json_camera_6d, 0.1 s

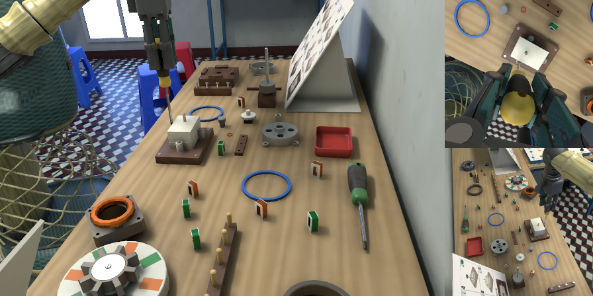R -124 -188 760, 7 86 51, 0 51 -86, 31. Camera 423, -8 -86 -51
{"arm": {"position": [-0.124, -0.188, 0.760], "rotation": [0.998, -0.057, -0.040, -0.005, 0.512, -0.859], "gripper": 0.031}}

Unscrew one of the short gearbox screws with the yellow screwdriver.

{"arm": {"position": [-0.125, -0.189, 0.762], "rotation": [0.906, -0.267, 0.330, 0.419, 0.436, -0.797], "gripper": 0.021}}
